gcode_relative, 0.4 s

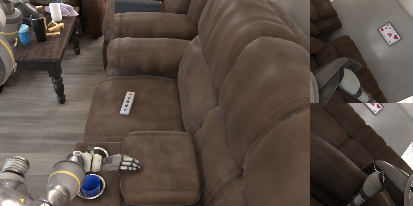R 673 92 631, 69 0 -72, 72 -1 69, 81, tips 13 -11 103, 17 86 105, 3 90 105, -11 90 102, -24 88 86. L 421 407 1187, 68 -72 16, -73 -67 14, 81, tips 13 10 103, 18 -89 104, 3 -89 105, -11 -90 102, -24 -88 86. Camera 718 -597 1561, 5 76 -65, 100 -3 3

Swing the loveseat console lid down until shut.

T1 G91 G1 X1.1 Y0.2 Z-5.6
